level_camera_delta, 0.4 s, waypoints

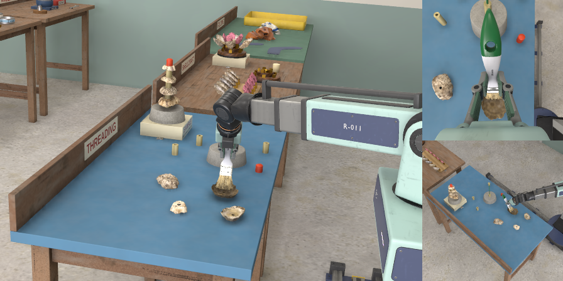R 90 621 1651, 5 81 59, 100 0 -8, 19. Base. Camera 730, 2 33 94, 100 -7 0

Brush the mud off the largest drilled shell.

R500502499500500500481
